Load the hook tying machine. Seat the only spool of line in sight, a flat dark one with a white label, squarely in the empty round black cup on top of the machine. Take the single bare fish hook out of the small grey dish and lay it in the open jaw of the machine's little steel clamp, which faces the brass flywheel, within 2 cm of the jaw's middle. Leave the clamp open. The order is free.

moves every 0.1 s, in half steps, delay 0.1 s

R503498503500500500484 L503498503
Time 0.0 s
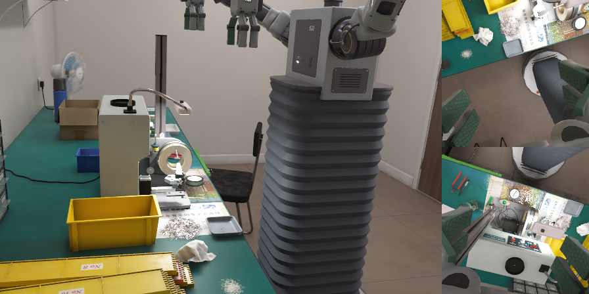C516 R478507640500600500523500403112e509467735 L517515550500600499478500597112e609451508

R503506503499506502500
R503518503496518505500 L502496501
R506540502493536510500 L502496501
R510562503491554514500
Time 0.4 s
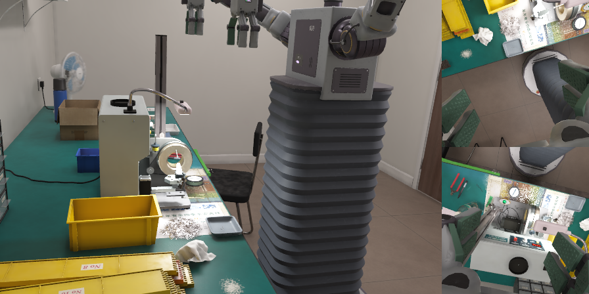C516 R479511640497600498514499401096e510468736 L517515550500600500478500597112e609451508

R509572505491564516500e512502523
R509572505490564518500e514492517
R510568503488562517500e508496509
R510566503487560515500e501502503
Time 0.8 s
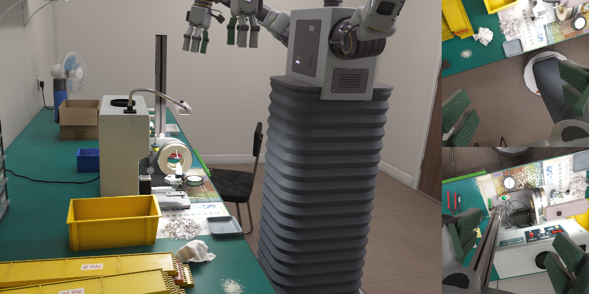C516 R480527641484599496469491406096e512468741 L517515550500600500478500597112e609451508

R508568502487560515500
R508566502485558514500
R510564503483554514500
R509562505483552515500
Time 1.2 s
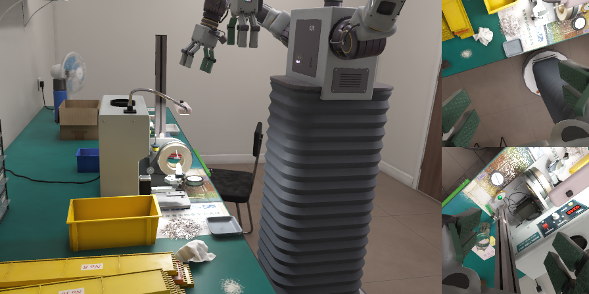C516 R481542641471596496433477430096e512469742 L517515550500600500478500597112e609451508

R509562505483552515500e483522493
R510562503481552515500e473550493
R509564505479552514500e471556491
R507562504478552516500
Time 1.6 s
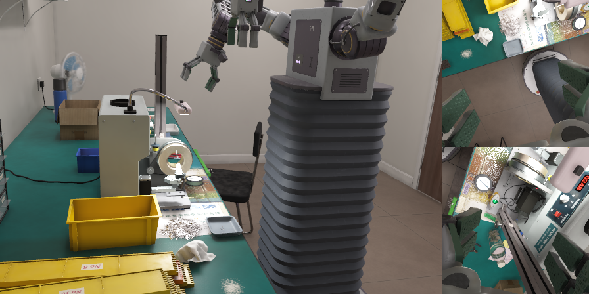C516 R483556641459591496415461464096e508475741 L517515550500600500478500597112e609451508

R507562504478552516500
R510564503476550516500
R510564503474550517500
R509564505473550519500
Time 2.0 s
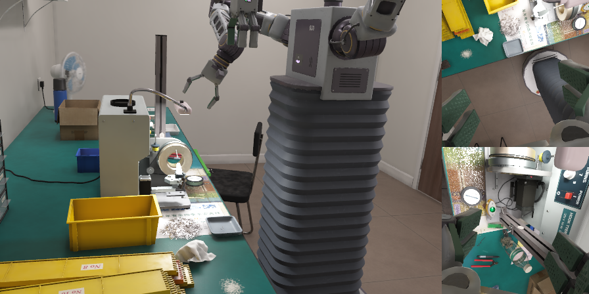C516 R484571642448586499415448506096e503483736 L517515550500600500478500597112e609451508

R510566503471550520500
R510570503469550519500
R509566505469548519500e480564464
R509562505469544518500e485560468
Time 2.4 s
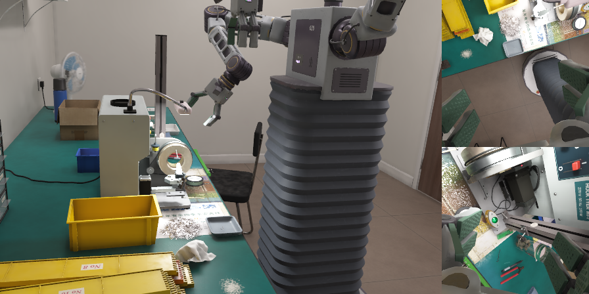C516 R486586642437578503433444548096e497496729 L517515550500600500478500597112e609451508

R507560504471542518500e485556462
R509568505466546521500e490570459
R510574503461548525500e497590463
R513580506458548527500e505604470
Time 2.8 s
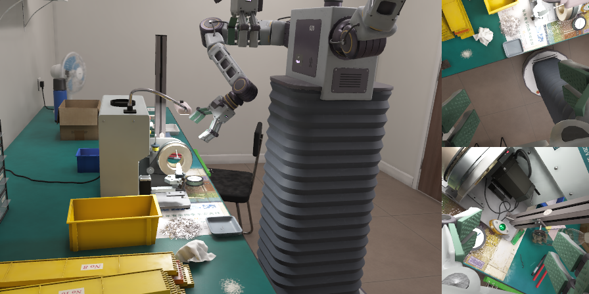C516 R487600642428569508463452580096e495510720 L517515550500600500478500597112e609451508

R511574506458544527500e511594472
R508570507461540525500e510572461
R509568505462538526500e506550443
R510566503462538526500e506542435
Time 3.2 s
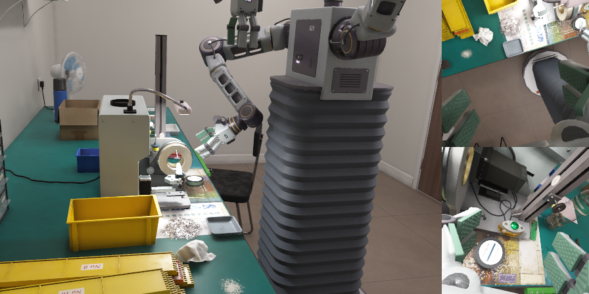C516 R488617643420558514500476597096e496530713 L517515550500600500478500597112e609451508

R510554503468532521500e509536446
R507540504477524514500e509528465
R505522504485514508500e506518481
R503508503
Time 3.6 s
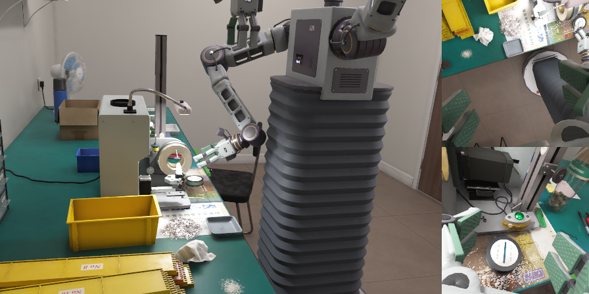C516 R490628643416550521523498597096e498538701 L517515550500600500478500597112e609451508

hold
hold
hold
hold
hold
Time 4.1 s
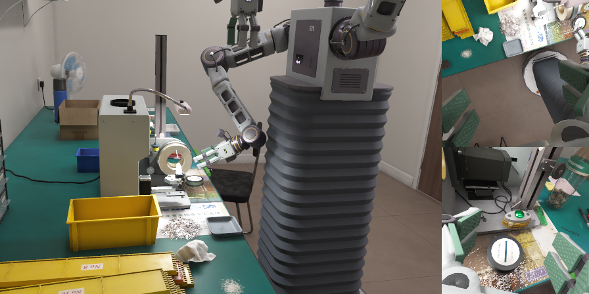C516 R490629644416550521524500597096e499539700 L517515550500600500478500597112e609451509

R503496505
hold
hold
hold
R495506503500500500496
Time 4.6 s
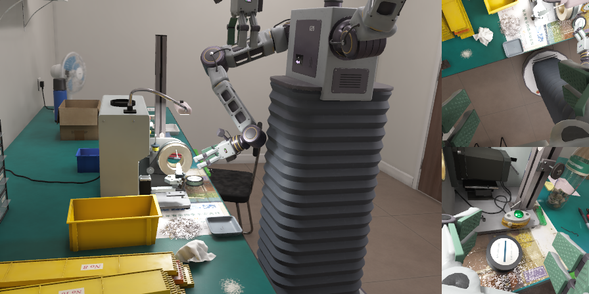C516 R490629644416550521524500597096e498539701 L517515550500600500478500597112e609451509

R486516504
R477530505e502504492
R470538507e502504488
R473540506e504508487
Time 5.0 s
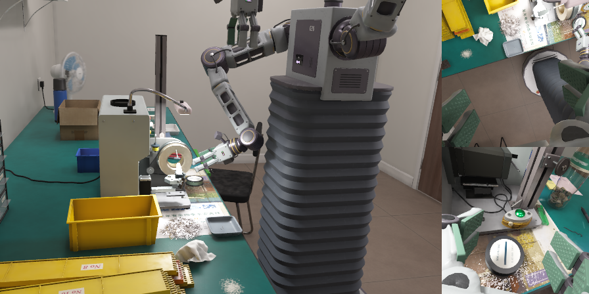C516 R487633644416550521524500597092e499540700 L517515550500600500478500597112e609451509

R482538505498500499500e506512489
R493528502e506510489
R501524504e506512489
R503516503
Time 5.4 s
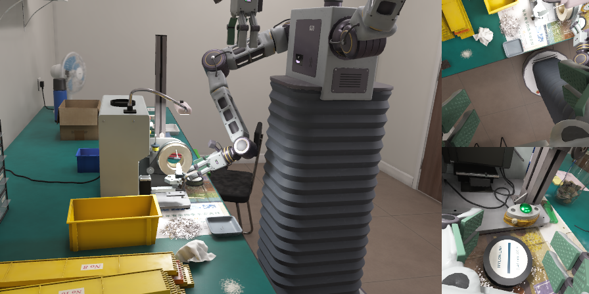C516 R482641645416550521524500597092e500542697 L517515550500600500478500597112e609451508

R501510503
hold
hold
R502498501500500500460
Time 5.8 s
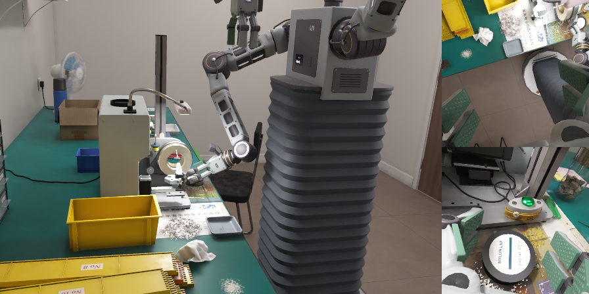C516 R483644645416550521524500597092e501544697 L517515550500600500478500597112e609451508

R502498501500500500460
R501498503500500500460
R501498503500500500460
R501498503500500500460
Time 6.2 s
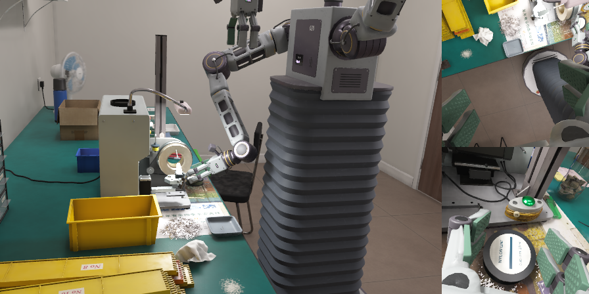C516 R483644645416550521524500597071e501544696 L517515550500600500478500597112e609451508

R501498503500500500490
R501498503500500500490
R501498503500500500490
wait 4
R501492503
R502482501
R504466499
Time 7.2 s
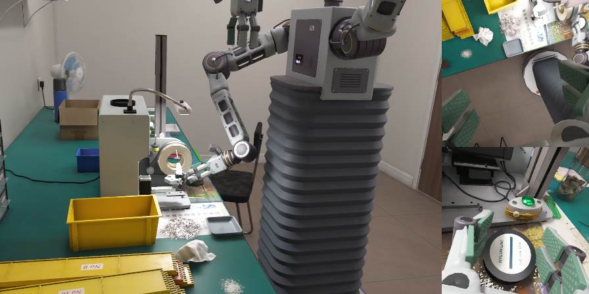C516 R483644645416550521524500597070e501544697 L517515550500600500478500597112e609451508

R507452498
R508428494499496502500e482456509
R509406490499494502500e478440510
R511392485500492500500
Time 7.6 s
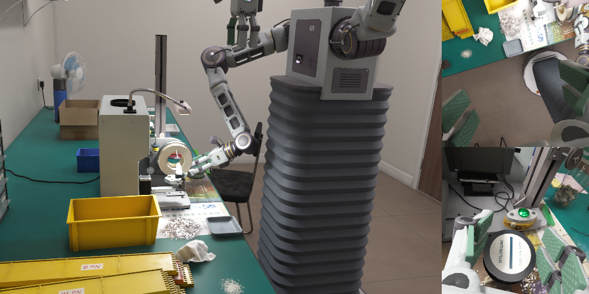C516 R484634644416550519522500597070e498537699 L517515550500600500478500597112e609451508

R513382479502490501500
R514372475501488503500
R514366475499486502500e486414517
R512368476500488500500e491412516
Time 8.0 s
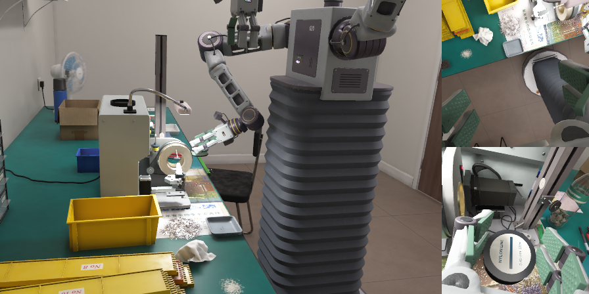C516 R487609639414550512514500599070e494522703 L517515550500600500478500597112e609451508

R512366475500488500500
R510366474501488503500
R508366473501486503500
R502368473499486502500e509420530
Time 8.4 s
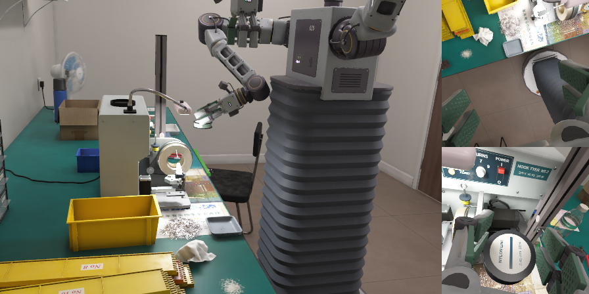C516 R489581634414550504504500600070e493504707 L517515550500600500478500597112e609451508

R496374473500484500500e514422534
R479394472500484500500e516436541
R458412472499484502500
R434442471499482502500
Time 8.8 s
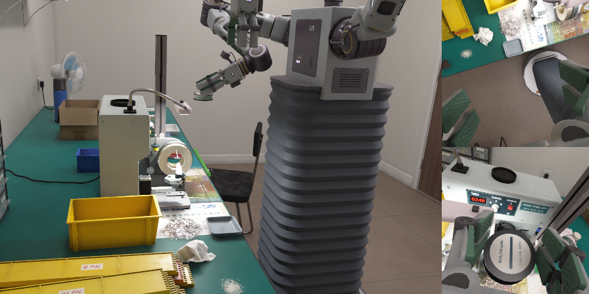C516 R488555627414550494493500600070e495488714 L517515550500600500478500597112e609451508

R414460468498482499500
R404482472498484499500e509496530
R401498475499488502500e503502516
R404510480499492502500e498510506
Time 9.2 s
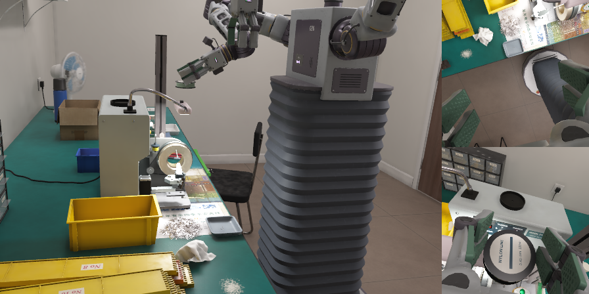C516 R470546620415550484481500598070e498484722 L517515550500600500478500597112e609451509

R411514482e495514496
R426512487
R444514491
R462510494
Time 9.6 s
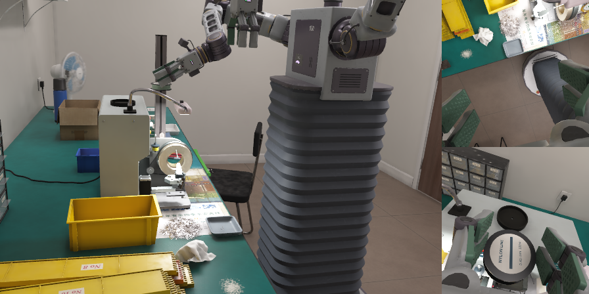C516 R451549615416550481478500597070e497486722 L517515550500600500478500597112e609451508

R478504497
R491502501
hold
hold
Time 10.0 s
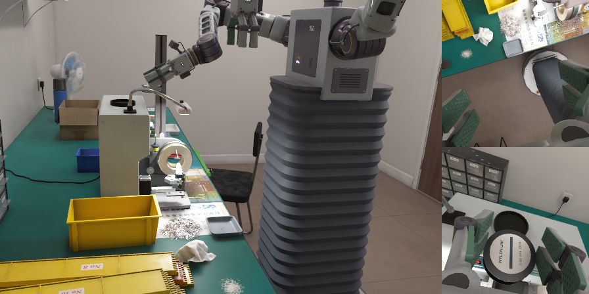C516 R445550614415550481477500597070e497488720 L517515550500600500478500597112e609451508

hold
hold
R490500499
R475502494
R453506489e495506484
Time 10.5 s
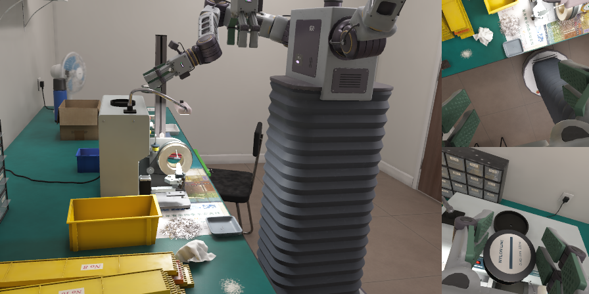C516 R444551614415550481478500597070e497488720 L517515550500600500478500597112e609451508

R437508486e493508475
R430510484e492512472
R433510485e492516472
R447512489e493516475
